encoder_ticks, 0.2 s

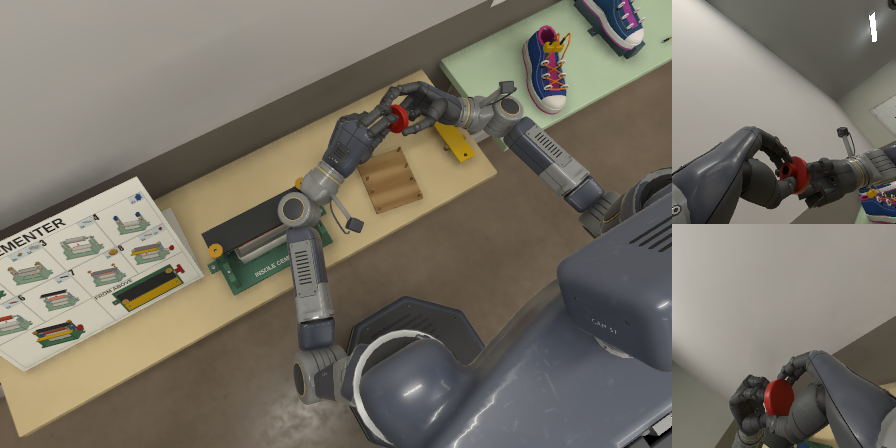R joints 70 30 -82 87 132 -50 -7, 487 -74 1099, -14 98 13, 99 13 11, 46, tips 15 15 124, 25 76 125, 6 76 125, -10 41 57, -22 41 51. L joints 39 22 -58 86 128 -51 -90, 481 -46 1105, 24 -92 -29, -18 25 -95, 16, tips 15 -33 124, 23 -64 125, 6 -64 124, -10 -43 56, -22 -42 51. Torso joints 661. Base. Camera 135 291 1908, 26 -18 -95, -50 -86 2
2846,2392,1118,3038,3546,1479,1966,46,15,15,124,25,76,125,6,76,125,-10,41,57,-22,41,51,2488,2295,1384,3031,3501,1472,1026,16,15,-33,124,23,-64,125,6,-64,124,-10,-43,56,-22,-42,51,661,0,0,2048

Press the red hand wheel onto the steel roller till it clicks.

2842,2393,1121,3036,3547,1481,1967,31,19,57,110,22,53,119,6,54,118,-11,42,56,-21,41,50,2490,2295,1384,3031,3500,1471,1027,0,16,-44,120,23,-58,124,6,-59,123,-11,-42,57,-22,-42,51,661,0,0,2048
